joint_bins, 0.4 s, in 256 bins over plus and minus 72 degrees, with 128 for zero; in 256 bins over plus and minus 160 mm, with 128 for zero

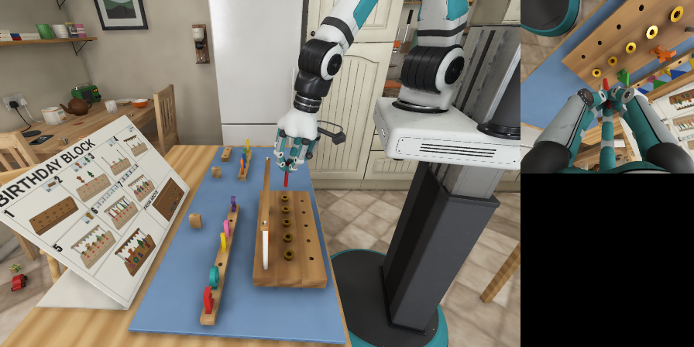R joints -43 11 131 -14 28 42, 399 273 171, 22 4 -98, 95 22 22, 7, tips 0 -10 147, 11 -4 147, 8 10 147, -6 9 148, -10 -3 149. Torso joints 766. Base. Camera 311 825 473, 25 -83 -51, -96 -27 -2

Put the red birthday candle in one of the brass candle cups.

106 144 108 124 136 153 0 128 128 128 128 128 128 128 128 128 128 128 128 128 128 128 128 128 128 128
